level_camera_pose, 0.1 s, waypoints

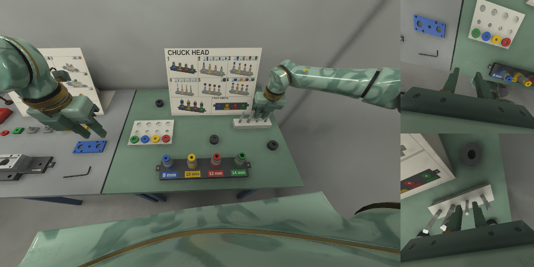R 278 476 408, 0 100 1, 99 0 -10, 24. L -312 328 214, 0 100 0, 100 0 6, 37. Base. Camera 544, 0 84 55, 100 0 0
R569619352500600501599500490024 L422582304500600500600500506037 B500500500

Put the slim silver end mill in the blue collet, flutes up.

R569619352500600501599500490000 L422582303499600500600501505036 B500501500
